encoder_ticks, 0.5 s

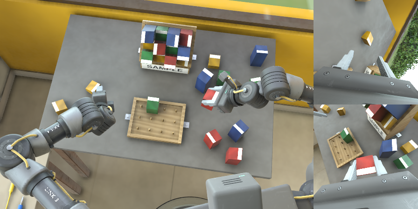R joints 64 42 -61 124 -70 -26 -74, 520 -140 139, 42 49 -77, 76 -65 1, 43. L joints 87 41 -102 112 -57 -47 55, 615 242 106, 68 -2 -73, 73 -9 68, 70. Torso joints 702. Base. Camera 60 156 1366, 36 -8 -93, -23 -97 0
2774,2531,1349,3454,1250,1749,1202,43,3033,2509,889,3324,1399,1515,2673,70,702,0,0,2048

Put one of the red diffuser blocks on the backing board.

2801,2368,1308,3281,1285,1827,1002,27,3051,2568,812,3274,1511,1525,2231,70,703,0,0,2048
